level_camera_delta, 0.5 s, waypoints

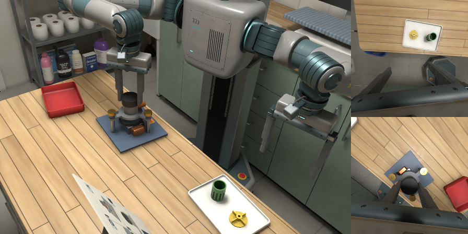R -114 649 917, 0 100 0, -96 0 27, 56. L 324 610 622, 0 100 0, -78 -1 63, 128. Camera 777, 3 62 79, 100 -5 0

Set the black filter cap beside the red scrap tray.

R501495500500414500490 L500500500501501501500
